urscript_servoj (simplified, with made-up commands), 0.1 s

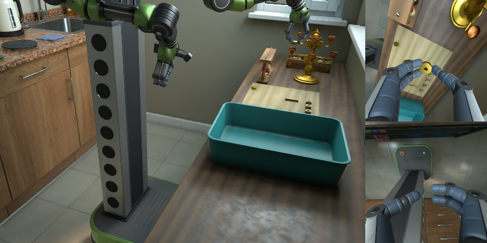R joints -4 -46 130 40 -91 91, 141 -146 981, -13 -1 -99, 6 -100 1, 19, tips 0 -19 130, 12 18 131, -12 17 130. L joints 39 16 86 13 -64 160, 524 546 1025, 0 0 -100, 94 35 0, 17, tips 0 19 145, 12 -16 147, -12 -16 147. Torso joints 822. Base. Camera 557 -1094 1376, -30 83 -46, 94 35 3
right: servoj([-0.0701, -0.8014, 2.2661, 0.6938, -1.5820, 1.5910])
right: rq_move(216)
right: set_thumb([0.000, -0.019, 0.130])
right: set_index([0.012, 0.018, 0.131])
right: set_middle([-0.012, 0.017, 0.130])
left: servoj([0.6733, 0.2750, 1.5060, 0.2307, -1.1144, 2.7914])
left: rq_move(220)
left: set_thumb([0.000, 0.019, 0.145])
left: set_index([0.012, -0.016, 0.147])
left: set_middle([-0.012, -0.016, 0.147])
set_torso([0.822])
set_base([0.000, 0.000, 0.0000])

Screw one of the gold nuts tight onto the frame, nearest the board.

right: servoj([-0.0672, -0.8007, 2.2688, 0.6937, -1.5857, 1.5910])
right: set_index([0.012, 0.018, 0.130])
right: set_middle([-0.012, 0.018, 0.130])
left: servoj([0.6852, 0.2684, 1.5099, 0.2330, -1.1136, 2.7877])
left: rq_move(252)
left: set_thumb([0.000, 0.011, 0.142])
left: set_index([0.012, -0.008, 0.144])
left: set_middle([-0.012, -0.008, 0.144])
set_base([0.000, 0.000, -0.0001])
